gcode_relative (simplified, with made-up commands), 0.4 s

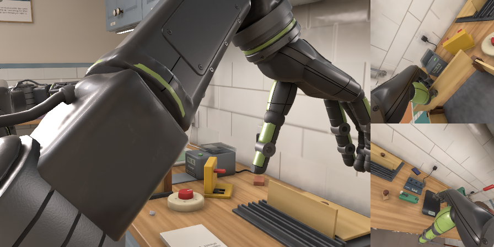R 394 -424 293, -1 0 -100, 97 -26 -1, 96, tips 15 -12 123, 21 106 124, 4 106 125, -13 107 122, -28 104 102. L 517 386 143, 11 23 -97, -98 17 -8, 0, tips 15 -39 124, 21 -54 126, 4 -53 125, -13 -51 121, -27 -52 108. Base. Camera 91 -719 406, 44 88 -17, 89 -45 -1

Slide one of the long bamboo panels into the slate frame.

T2 G91 G1 X-0.2 Y-0.7 Z-9.2
